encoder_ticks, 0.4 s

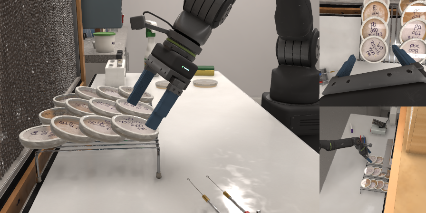R joints -50 41 75 -32 44 52, 525 476 109, 53 7 -84, 27 -96 10, 110. Camera 537 1129 304, -6 -96 -28, -100 7 -1
1478,2514,2897,1684,2550,2638,110

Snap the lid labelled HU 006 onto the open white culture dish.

1450,2422,2924,1829,2636,2539,110
